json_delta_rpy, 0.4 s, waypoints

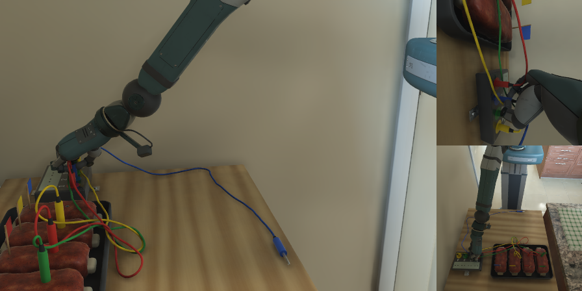R 786 -217 58, 29 -59 -76, 90 43 1, 0, tips 18 36 107, 19 59 108, 6 45 63. Base. Camera 583 795 444, -10 -94 -32, -99 11 0

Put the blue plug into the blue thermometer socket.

{"arm": {"position": {"x": -1.4, "y": -0.8, "z": -15.6}, "rotation": {"roll": 0.0, "pitch": 0.1, "yaw": 0.0}, "thumb": {"thumb_x": 3.2, "thumb_y": 24.9, "thumb_z": -18.1}, "index": {"index_x": 4.8, "index_y": -23.5, "index_z": -18.2}}, "base": {"forward": 0.4, "left": 0.0, "turn_left": 0.0}}
